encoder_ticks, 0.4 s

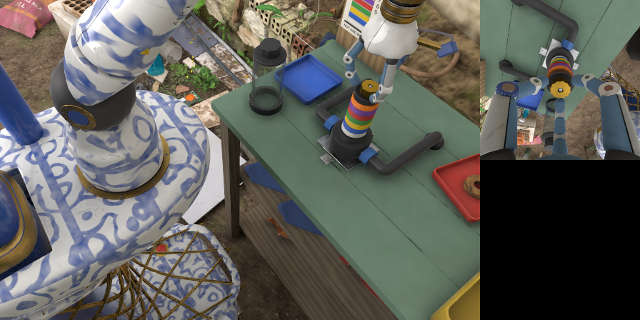R joints 46 33 40 98 -25 59 -173, 513 -136 994, 0 -1 -100, -100 7 0, 42, tips 0 -29 146, 25 15 147, -25 14 147. Torso joints 559. Base. Camera 9 -431 1499, 33 47 -82, 83 -57 0
2569,2422,2502,3159,1764,2714,82,42,0,-29,146,25,15,147,-25,14,147,559,0,0,2048

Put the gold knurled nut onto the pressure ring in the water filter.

2610,2443,2565,3159,1719,2729,87,26,0,-19,144,13,7,143,-13,7,143,558,0,0,2048
